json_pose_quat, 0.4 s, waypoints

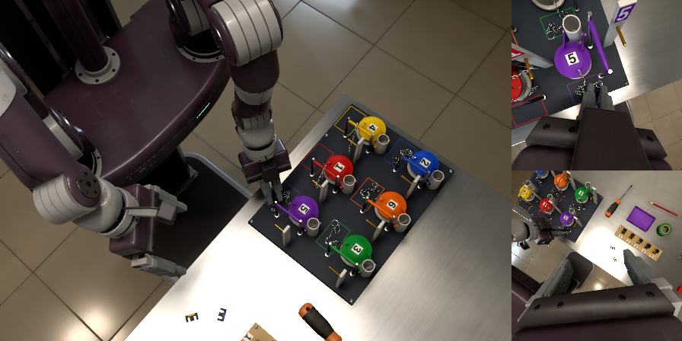R 324 -159 301, 33 28 -90, 69 -73 3, 94. L 324 69 32, 39 -22 -89, -49 -87 0, 11. Base. Camera 616 -226 1121, -30 27 -92, 76 65 -6
{"right": {"position": [0.324, -0.159, 0.301], "rotation": [0.069, -0.905, -0.362, -0.211], "gripper": 0.094}, "left": {"position": [0.324, 0.069, 0.032], "rotation": [0.059, 0.940, -0.249, 0.224], "gripper": 0.011}, "base": [0.000, 0.000, 0.000]}

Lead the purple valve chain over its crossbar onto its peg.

{"left": {"position": [0.329, 0.070, 0.023], "rotation": [0.059, 0.942, -0.248, 0.220]}}
